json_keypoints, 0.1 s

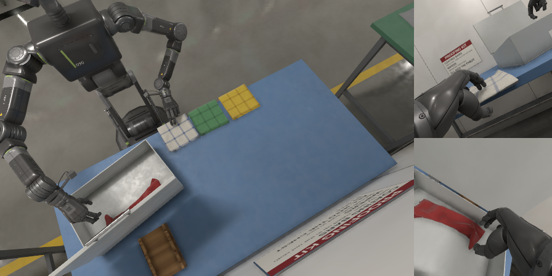R 668 -261 1033, -3 14 -99, 98 19 0, 48, tips 15 16 124, 23 78 125, 6 78 125, -10 40 66, -21 39 59. L 372 212 851, 69 -17 -70, -71 0 -70, 50, tips 15 -14 124, 24 -79 125, 7 -79 125, -9 -40 66, -21 -39 60. Base. Camera 1014 163 2019, -36 13 -92, 49 87 -6
{"right": {"points": [671.8, -276.9, 1151.7, 635.2, -267.1, 1033.0, 701.5, -254.1, 1032.8], "thumb": [14.7, 15.6, 124.0], "index": [23.4, 78.0, 125.1], "middle": [6.4, 78.3, 125.1], "ring": [-9.9, 40.3, 65.7], "little": [-21.3, 39.2, 59.4]}, "left": {"points": [288.6, 232.7, 935.3, 346.9, 211.8, 826.7, 396.5, 211.9, 875.8], "thumb": [15.0, -14.4, 124.1], "index": [23.6, -79.3, 125.5], "middle": [6.6, -79.1, 125.0], "ring": [-9.4, -40.2, 66.4], "little": [-21.1, -38.8, 59.7]}, "base": [0.0, 0.0, 0.000]}

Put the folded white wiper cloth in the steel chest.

{"right": {"points": [672.0, -277.0, 1151.6, 635.1, -267.1, 1032.9, 701.9, -254.1, 1032.7], "thumb": [14.8, 16.2, 124.0], "index": [23.4, 78.1, 125.1], "middle": [6.3, 78.2, 125.1], "ring": [-9.9, 40.4, 65.0], "little": [-20.7, 39.3, 59.4]}, "left": {"points": [299.6, 231.8, 935.3, 359.4, 210.9, 828.2, 406.2, 211.0, 874.5], "thumb": [15.0, -15.4, 124.2], "index": [23.6, -78.3, 125.5], "middle": [6.6, -78.1, 125.0], "ring": [-10.4, -40.2, 66.4], "little": [-21.1, -39.8, 59.7]}, "base": [-0.1, 0.2, 0.000]}
